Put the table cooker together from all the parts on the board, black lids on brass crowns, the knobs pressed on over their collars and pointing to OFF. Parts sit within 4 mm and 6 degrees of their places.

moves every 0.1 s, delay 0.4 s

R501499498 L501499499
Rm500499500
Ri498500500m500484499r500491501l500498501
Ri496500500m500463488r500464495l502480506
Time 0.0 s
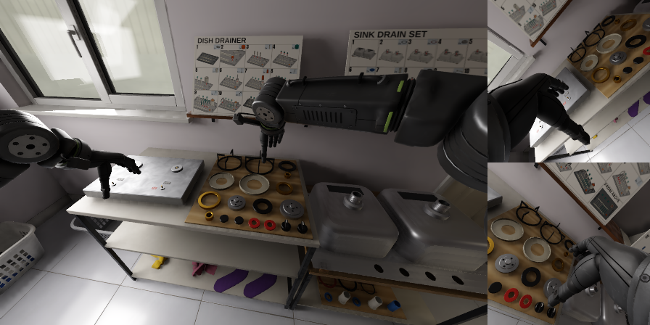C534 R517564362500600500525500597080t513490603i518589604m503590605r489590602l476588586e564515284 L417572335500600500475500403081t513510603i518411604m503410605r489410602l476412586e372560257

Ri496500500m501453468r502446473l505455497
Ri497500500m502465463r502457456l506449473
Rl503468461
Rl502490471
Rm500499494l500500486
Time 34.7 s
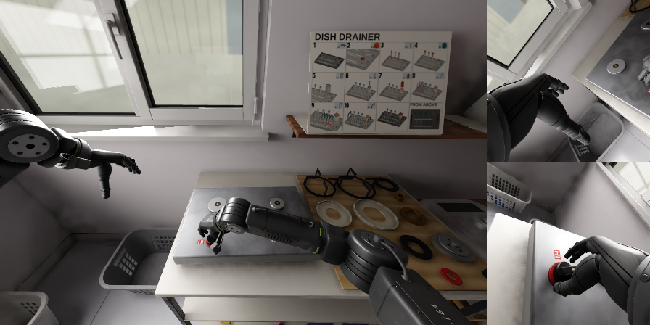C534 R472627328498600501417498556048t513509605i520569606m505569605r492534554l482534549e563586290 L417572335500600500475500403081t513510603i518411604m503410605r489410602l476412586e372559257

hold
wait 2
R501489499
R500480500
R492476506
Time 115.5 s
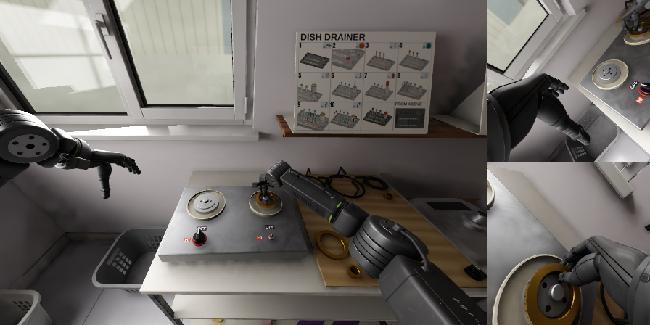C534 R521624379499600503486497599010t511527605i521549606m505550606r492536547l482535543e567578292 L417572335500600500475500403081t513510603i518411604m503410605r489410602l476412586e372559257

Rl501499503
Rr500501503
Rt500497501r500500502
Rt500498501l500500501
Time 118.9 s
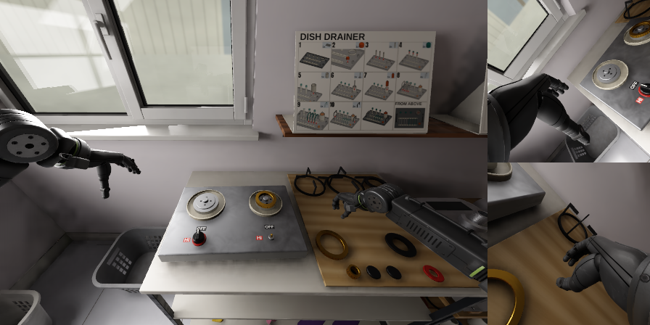C534 R598629353499600500493500600030t512518605i520561606m505561606r492534555l482532550e615578255 L417571335500600500475500403081t513510603i518411604m503410605r489410602l476412586e371559257

R559507480499502500500e504499492
R554507482499502500500e501502495
R545506485500502499500e501500498
R534505488e499503499
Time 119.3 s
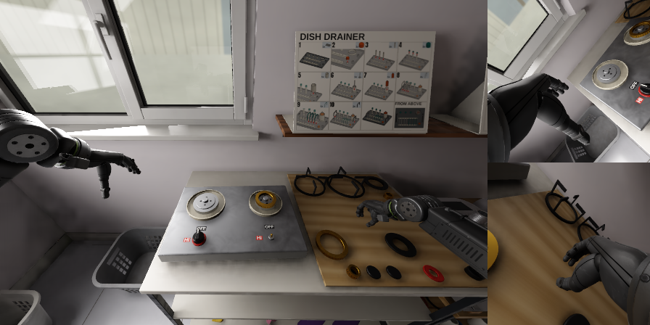C534 R617632347500600500495500600030t512518605i520561606m505561606r492534555l482532550e618577250 L417571335500600500475500403081t513510603i518411604m503410605r489410602l476412586e371559257

R521503492e499501501
hold
hold
hold
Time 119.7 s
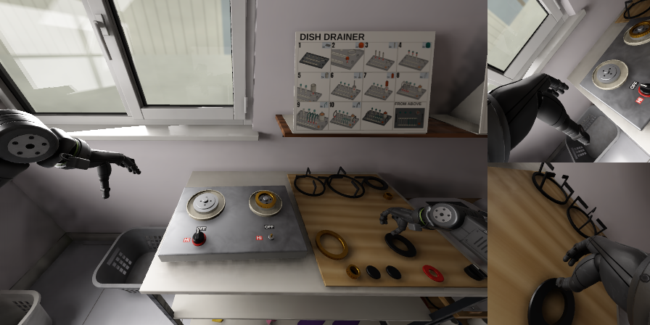C534 R637635340500600499498501600030t512518605i520561606m505561606r492534555l482532550e619577247 L417571335500600500475500403081t513510603i518411604m503410605r489410602l476412586e371559257

hold
hold
R499509500
R498518500
R498523500500500501500
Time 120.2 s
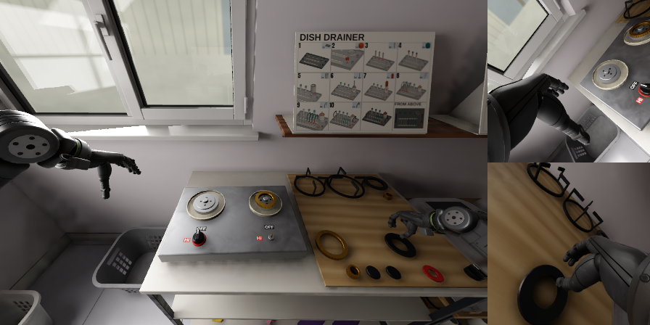C534 R641636339500600499498501600030t512518605i520561606m505561606r492534555l482532550e618578248 L417572335500600500475500403081t513510603i518411604m503410605r489410602l476412586e371559257

R499519500
R500512499
hold
hold
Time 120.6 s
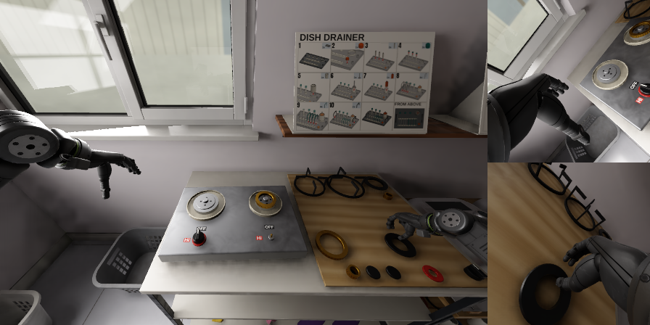C534 R641640339500600499498501600030t512518605i520561606m505561606r492534555l482532550e617580249 L417572335500600500475500403081t513510603i518411604m503410605r489410602l476412586e371559257

Rt500505500i500496500m500497500
Rt500507500i500494500m500495500
Ri500493500m500494500
Rt500506500i500492500m500494500
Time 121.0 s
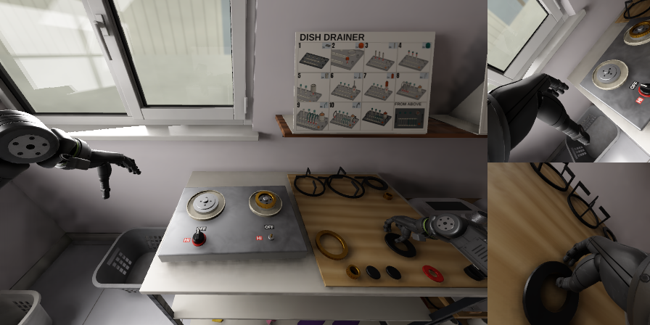C534 R641643339499600499498501600031t512518605i520561606m505561605r492534555l482532550e616581250 L417572335500600500475500403081t513510603i518411604m503410605r489410602l476412586e371559257

Rt500505500i500492499m500494500
Rt501500500i500491499m500494500
Ri500491499m500499499
Rt501507498i499497499m500497498
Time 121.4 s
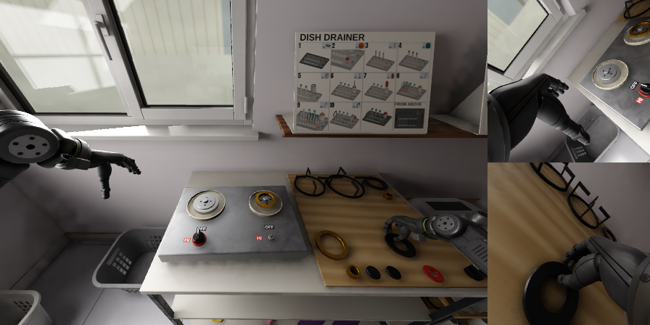C534 R641643339499600499498501600019t512524605i520557606m505555606r492534555l482532550e616581250 L417572335500600500475500403081t513510603i518411604m503410605r489410602l476412586e371559257

Rt501517495i498495498m500494497r500501498l500501499
Rt502525491i498492496m499491496r500500497l501500498
Rt503525490i498489495m499489495
Rt503523491i498488495r500500498l501500498
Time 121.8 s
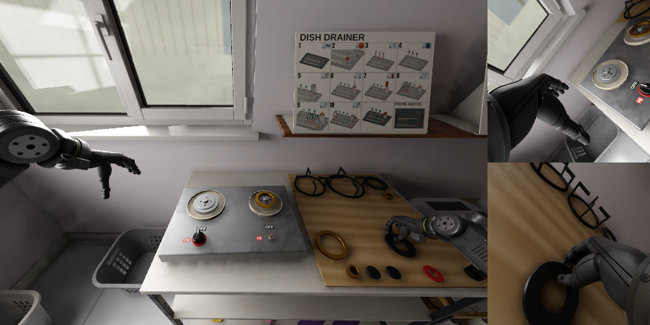C534 R641643339500600499498501600015t513524605i521550606m505552605r492534555l482532550e616581250 L417572335500600500475500403081t513510603i518411604m503410605r489410602l476412586e371559257

Rr500500498l501500498
Rr500500498
Rr500500498l500500498
hold
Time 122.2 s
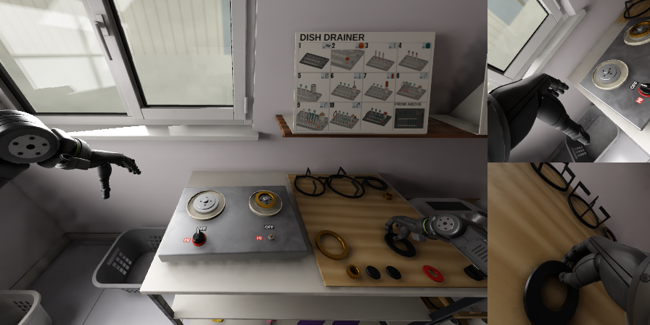C534 R641643339500600499498501600011t512527604i521551605m505552605r492534552l483533547e616581250 L417572335500600500475500403081t513510603i518411604m503410605r489410602l476412586e371559257

R499498499r500500498l500500498
R497490500
R492482502
R477479507r500501499l500501499
R461482511500499500500
R447485515500498500500
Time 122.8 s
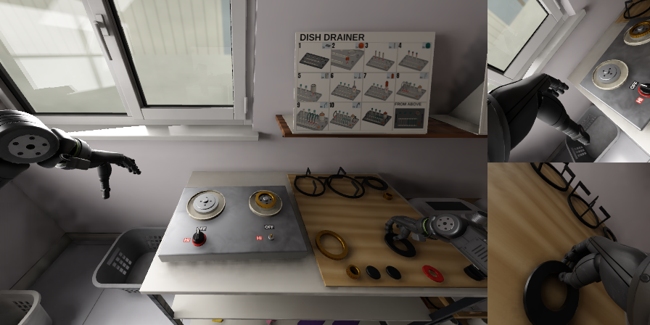C534 R641643339500600499498501600011t512527604i521551605m505552605r492534549l482533545e616581250 L417572335500600500475500403081t513510603i518411604m503410605r489410602l476412586e371559257

R441486518t502523491r499501499l500501499
R438486519500498500500e495497514
R438486519500498500500e493497518
R437486519e491497520
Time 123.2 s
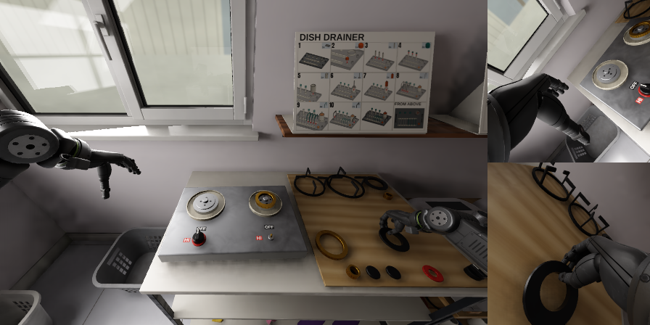C534 R632637342500600499498501600011t512527604i521551605m505551605r492534548l482534544e618579248 L417572335500600500475500403081t513510603i518411604m503410605r489410602l476412586e371559257

R437486519500498501500r500501499l500501500e488499523
R437486519500498501500
R438486518500498501500
R438486518500498500500
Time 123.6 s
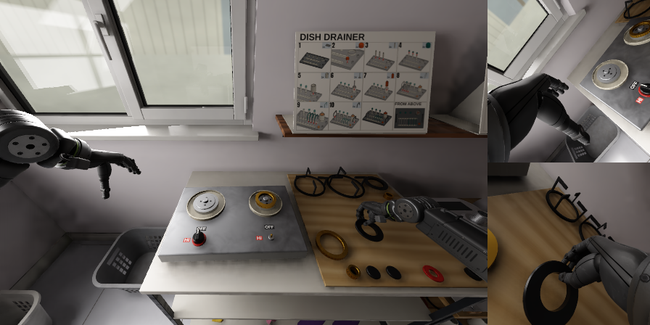C534 R609632350500600499495501600011t512527604i521551605m505551605r491535548l482535543e616577253 L417571335500600500475500403081t513510603i518411604m503410605r489410602l476412586e371559257

R438486518500498500500
R438486519500497500500
R438486519e471497533
R438487518500498500500e468496533
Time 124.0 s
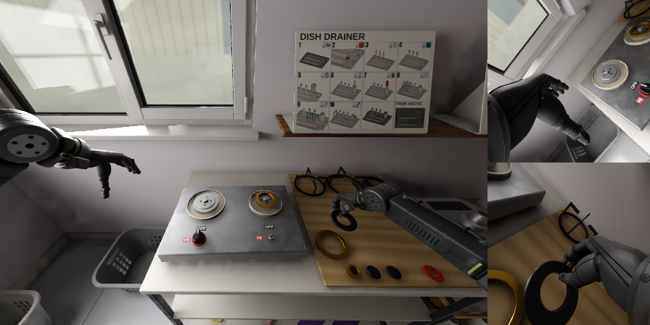C534 R587628357500600499493501600011t512527604i521551605m505551605r491536547l482535543e611578262 L417571335500600500475500403081t513510603i518411604m503410605r489410602l476412586e371559257

R438486518501498500500e465495534
R438487518e462496532
R438486518500498501500
R438486518500498501500
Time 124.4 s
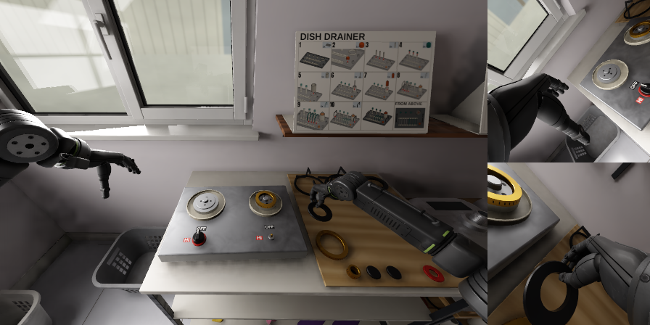C534 R568624363500600499490501600011t512527604i521551605m505551605r491536547l482536543e604578270 L417571335500600500475500403081t513510603i518411604m503410605r489410602l476412586e371559257

R439486518500498500500
R441487517501498500500
R445488516
R456493513501498500500
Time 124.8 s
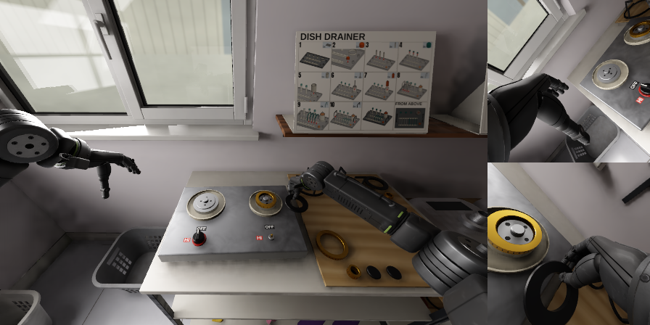C534 R544619371500600498488501599011t512527604i521551605m505551605r491536547l482536543e588576284 L417571335500600500475500403081t513510603i518411604m503410605r489410602l476412586e372559257

R469499509
R484502504
hold
hold
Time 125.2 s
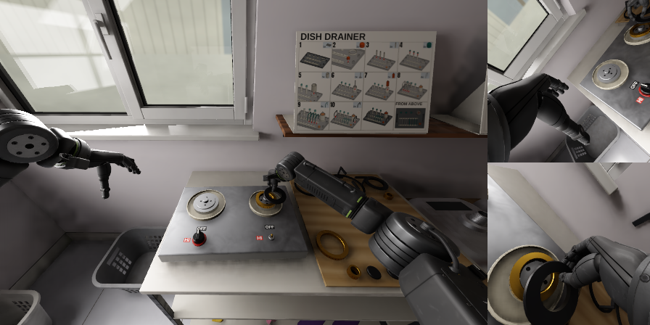C534 R525615377500600499486501599011t512527604i521551605m505551605r491536547l482536543e572574292 L417572335500600500475500403081t513510603i518411604m503410605r489410602l476412586e372559257

R501499498
hold
R500500498499500500500
R500505499497500498500
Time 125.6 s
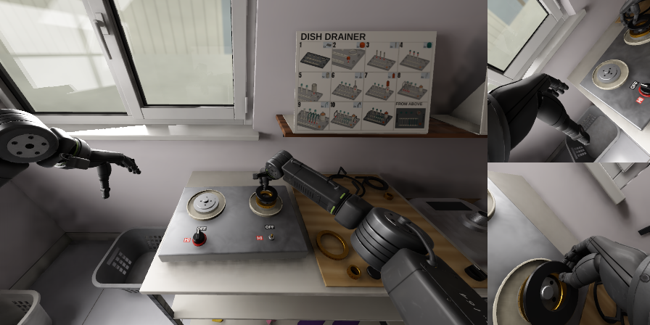C534 R521616379500600499485501599011t512527604i521551605m505551605r491536547l482536543e567574293 L417571335500600500475500403081t513510603i518411604m503410605r489410602l476412586e372559257

R500510499495500497500
R500513499495500496500
R501514498496500497500
R501512498
R501510498t502518494i498491497m500491496
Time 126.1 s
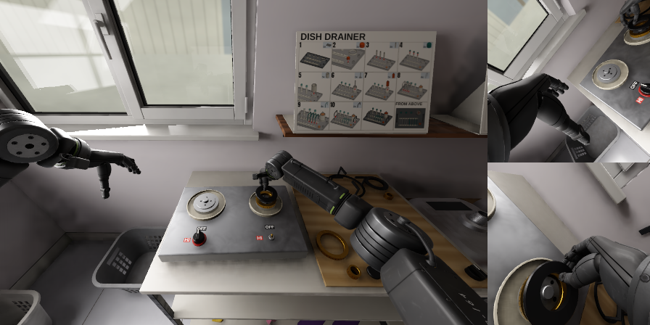C534 R521617379501600497485503599011t512527604i521551605m505551605r491536547l482536543e565574294 L417571335500600500475500403081t513510603i518411604m503410605r489410602l476412586e372559257

R501506499t501506498i499497499m500497499
Rt500499500i500501500m500501500
Rt500499500
Rt500499500i500502500m500502500
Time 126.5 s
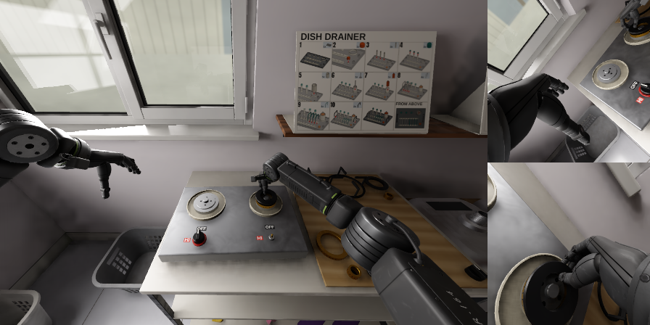C534 R521622378504600493485508599011t512527604i521551605m505551605r491536547l482536543e562575294 L417572335500600500475500403081t513510603i518411604m503410605r489410602l476412586e372559257

Rt500499500i500503500m500503500
Rt500495499i500506500m500506500r500499501l500499501
Rr500498503l500500502
Rt501497500m500503500r500499505l500499503
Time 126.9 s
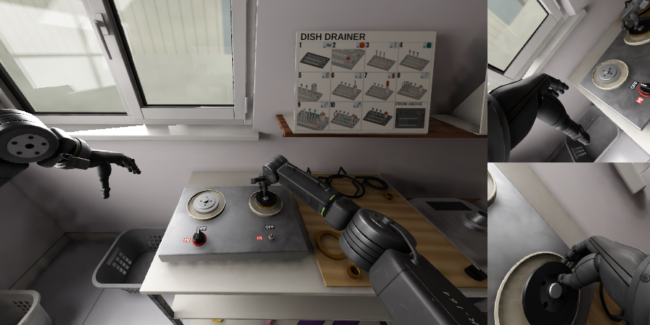C534 R521624379504600493485508599016t512524605i521552605m505553605r491536547l482536543e562575294 L417571335500600500475500403081t513510603i518411604m503410605r489410602l476412586e372559257

Rl501498505
Ri499501500r500500502
Rr500500502l500500502
Rm501500500l500500501
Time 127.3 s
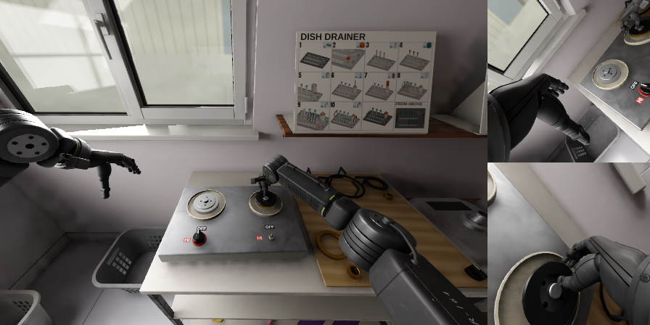C534 R521624379504600493485508599025t512520604i521558605m505558605r492534550l481535545e562575294 L417572335500600500475500403081t513510603i518411604m503410605r489410602l476412586e372559257

Rr500500502l500500501
hold
R501498498r500500502l500500501
hold
Rt501499500
hold
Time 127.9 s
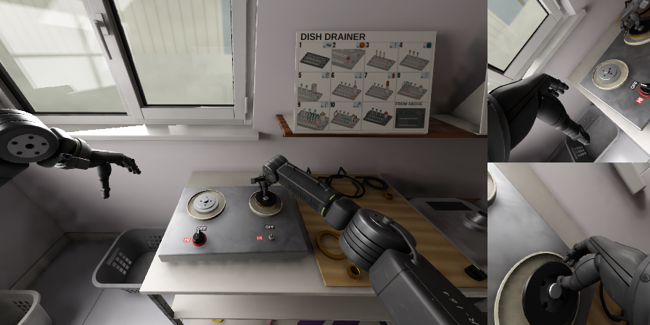C534 R521624379504600493485508599025t512520605i520559605m506558605r492534554l482533549e562575294 L417572335500600500475500403081t513510603i518411604m503410605r489410602l476412586e372559257

hold
Rt500499500
R500498498
R500488498e500491503
R502477497
R512472492500499500500
R523477484501498501500
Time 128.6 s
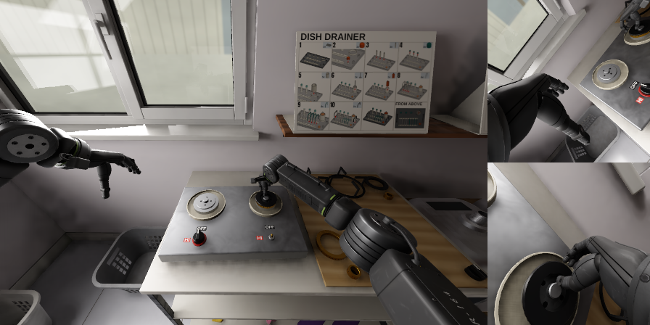C534 R521623379504600493485508599026t513520604i520559605m506558605r492534555l482533550e562575294 L417572335500600500475500403081t513510603i518411604m503410605r489410602l476412586e372559257

R537491475501496501500t500508498i500496499m499497499l501500500
R547505467502494502500t500501500i500499500m500499500
R554515463501493502500t500510498i500496499m500496499r500500499
R556518461502492502500t499497501i500501501m500501501r500499500e562514463
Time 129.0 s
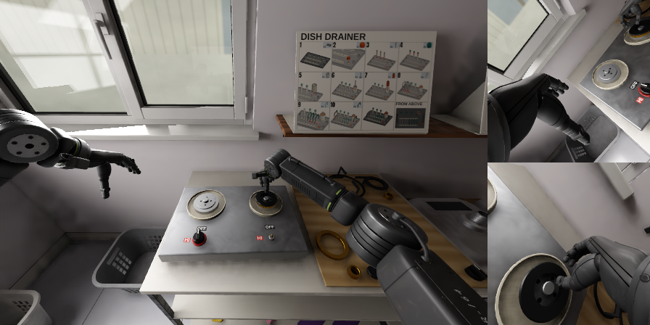C534 R524616377504600493484507599026t513520604i520559605m506558605r492534555l482533550e568571293 L417572335500600500475500403081t513510603i518411604m503410605r489410602l476412586e372559257

R556519461502492502500e557511459
R556519460502492502500e553508456
R556519461501492502500
R556519461501492502500
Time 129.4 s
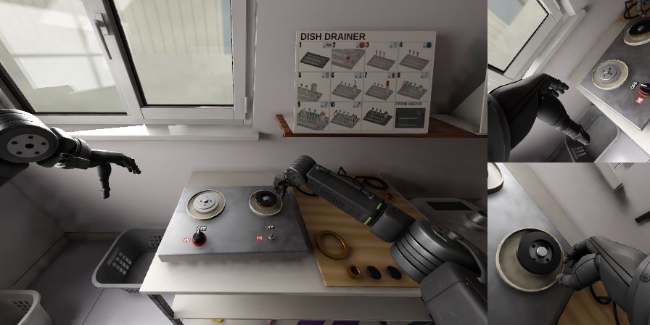C534 R540619365503600496477504597017t513526603i520556605m505556604r492534555l482533550e589576283 L417571335500600500475500403081t513510603i518411604m503410605r489410602l476412586e372559257

R555519462502493502500
R552520464502493502500
R539522473501494501500
R525522483501496501500
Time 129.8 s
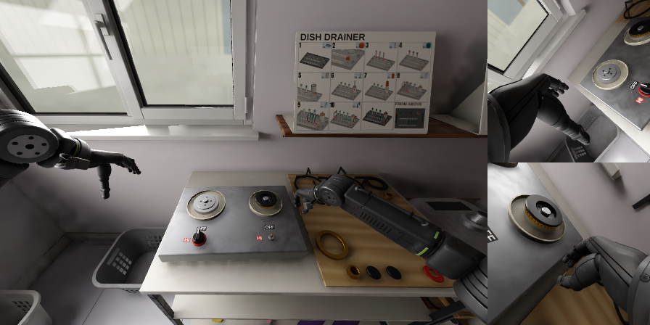C534 R556624354501600499469501595024t512521605i520558606m505558605r492533555l482533550e603578272 L417572335500600500475500403081t513510603i518411604m503410605r489410602l476412586e372559257

R511516492
R504508497500499500500
hold
R500500499
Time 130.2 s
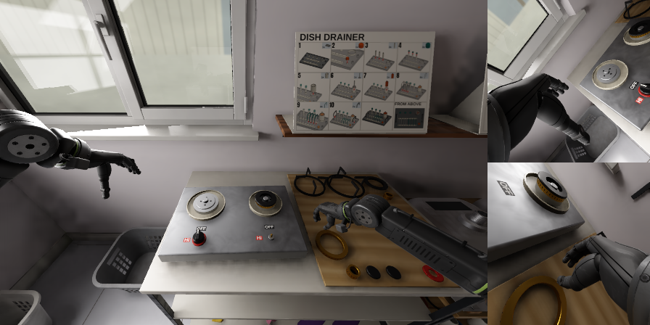C534 R572632343499600501462499592024t512521605i520558606m505558605r492533555l482533550e614580256 L417572335500600500475500403081t513510603i518411604m503410605r489410602l476412586e371559257

hold
R500501499
R500510499
R501520499
R501524499
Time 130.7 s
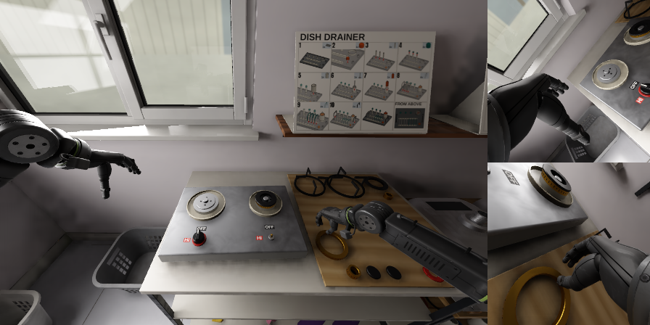C534 R574635342499600501460498592024t512521605i520558606m505558605r492533555l482533550e615581253 L417572335500600500475500403081t513510603i518411604m503410605r489410602l476412586e372559257

R500520499
R500512498
R500505498
hold
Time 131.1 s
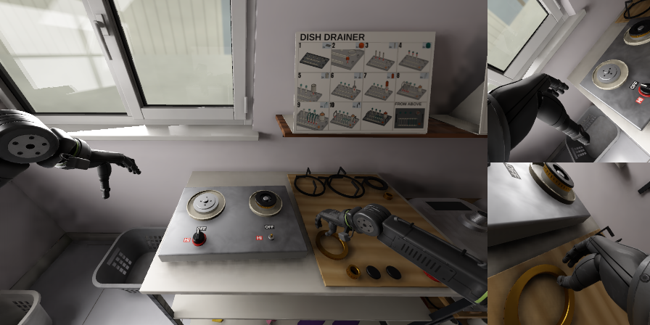C534 R574640342499600501460499592024t512521605i520558606m505558605r492533555l482533550e614583253 L417572335500600500475500403081t513510603i518411604m503410605r489410602l476412586e372559257

Rt501503500i500496500m500497500
Rt501505500i500493500m500495500
Rm500495500
Rt501506500i500493500m500495500
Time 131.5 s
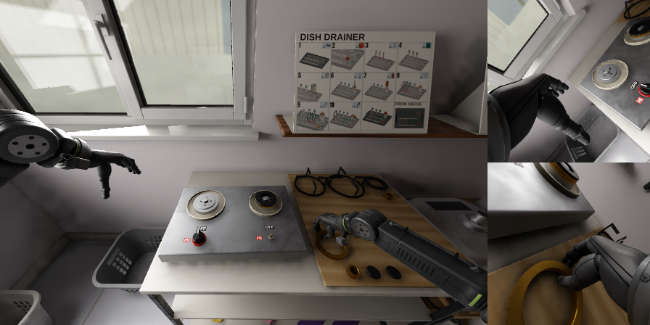C534 R574643342499600501460498592024t512521604i520558606m505558605r492533555l482533550e613584253 L417572335500600500475500403081t513510603i518411604m503410605r489410602l476412586e372559257

Rt500506500i500493500m500495500
R500501500t500507500i500496500m500495500
Rt500508499i500499499
Rt500510499m500501500
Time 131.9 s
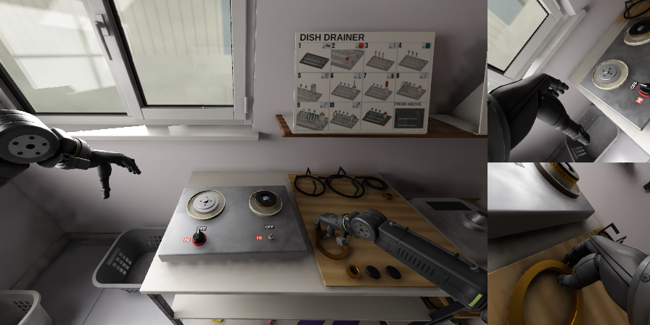C534 R574643342499600501460499592017t512523605i520551606m505553605r492533555l482533550e613584254 L417572335500600500475500403081t513510603i518411604m503410605r489410602l476412586e372559257

Rt501511498
Rt501511499
Rt502516495i499494498m500494497
Rt505537481i496483492m499483491r500501498l500500499
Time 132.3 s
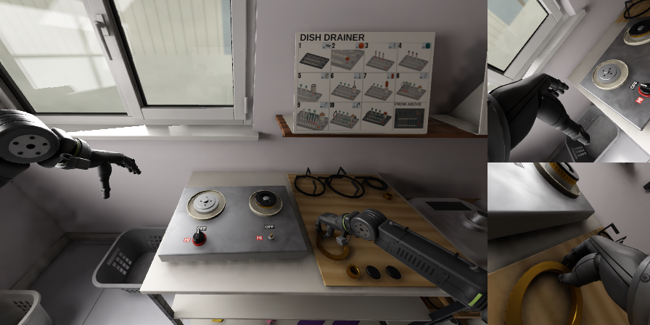C534 R574643342499600501460499592011t512525606i520548606m505548606r492533555l482533550e614584254 L417572336500600500475500403081t513510603i518411604m503410605r489410602l476412586e372559258

Rt509550460i494473484m498475483r500500497l500500498
Rt511551453i496470481m498473481
R500499500501500500500r500500498l501500498
R501492501t511550454i495470481r500500498l501500498
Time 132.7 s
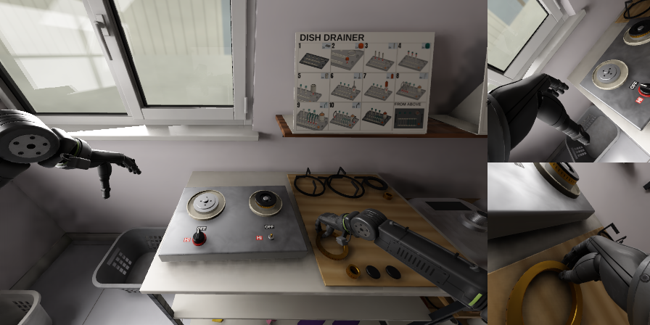C534 R574643342499600501460499592006t512530605i518548605m505549605r492534555l482533549e613584254 L417572336500600500475500403081t513510603i518411604m503410605r489410602l476412586e372559258

R502483504501502500500r500500498
R509474514501507500500r500500498l500500498e501488508
R515469524500512500500t510551453i494472482r500500498l500500498
R522466533500517500500
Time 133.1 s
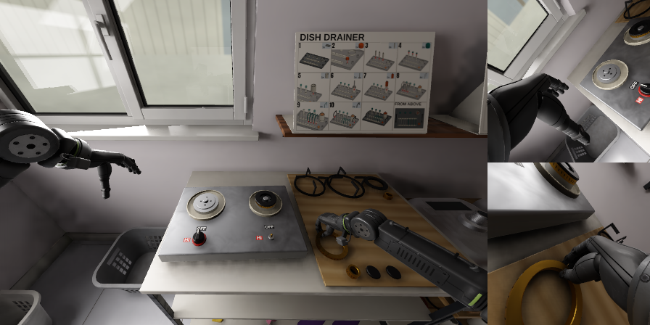C534 R574643342499600501460499592004t513531605i519547605m505548605r492534552l483533547e613584253 L417572335500600500475500403081t513510603i518411604m503410605r489410602l476412586e371559257

R525464538500519500500
R526463540500521500500m498475482r500501498l500501499
R526462540500521500500
R525464539500521500500
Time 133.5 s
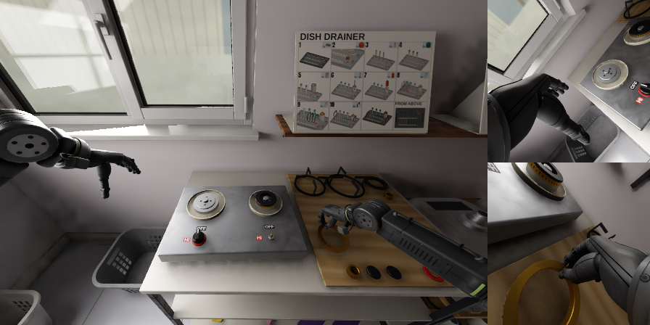C534 R577635347499600502469498595004t514530605i520547605m505547604r492533550l482533545e614581255 L417571335500600500475500403081t513510603i518411604m503410605r489410602l476412586e371559257

R524466536500519499500
R519472530500516499500
R514479522500512499500
R508487512r500501499l500501499
